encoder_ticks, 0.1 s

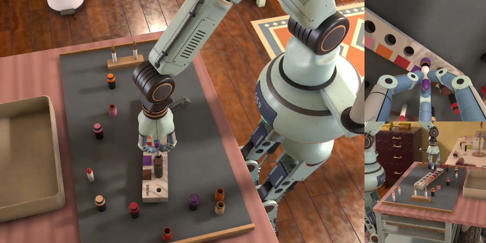R joints -16 30 105 -2 41 -64, 467 133 108, -1 0 -100, 16 99 0, 8, tips 0 -11 146, 10 6 146, -11 7 146. Torso joints 317. Base. Camera 596 783 1073, -18 -58 -79, -96 27 2
1869,2385,3244,2030,2519,1321,8,0,-11,146,10,6,146,-11,7,146,317,0,0,2048

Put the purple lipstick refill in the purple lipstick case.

1869,2389,3245,2030,2513,1320,26,0,14,129,-21,-12,119,20,-12,118,317,0,0,2048
